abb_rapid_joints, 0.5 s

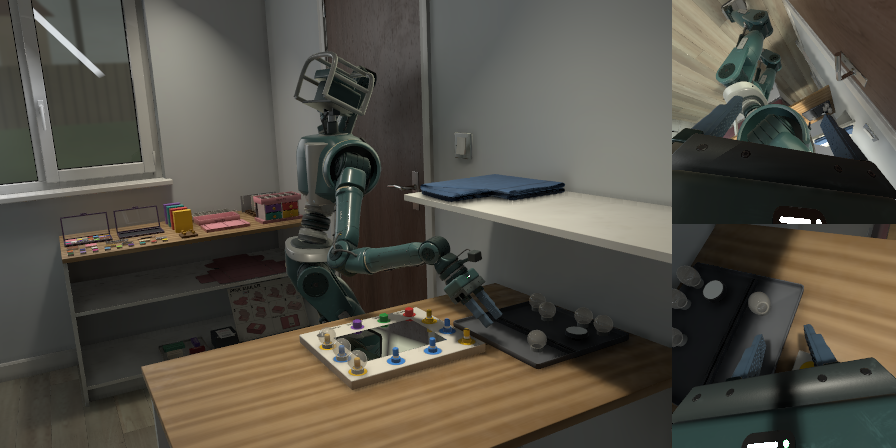R joints -20 38 59 86 -140 61 -6, 270 -761 84, 50 -49 -72, -68 -73 2, 54. L joints 153 -6 76 125 20 105 126, 101 362 418, 14 -57 -81, 84 -37 40, 110. Torso joints 381. Base. Camera -270 -2020 618, 14 97 -21, 99 -15 -6
T_ROB_R: MoveAbsJ [-19.9,37.8,58.7,85.7,-139.5,61.0,-5.8], vmax, fine, tool0;
T_ROB_R: g_MoveTo 54.4;
T_ROB_L: MoveAbsJ [152.9,-6.0,76.0,125.3,19.7,104.6,125.6], vmax, fine, tool0;
T_ROB_L: g_MoveTo 110.0;
Set_torso [380.9];
Set_base [0.0,0.0,0.0];

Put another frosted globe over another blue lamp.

T_ROB_R: MoveAbsJ [-10.0,44.5,46.3,76.2,-143.2,61.8,-0.1], vmax, fine, tool0;
Set_base [0.0,0.1,0.0];
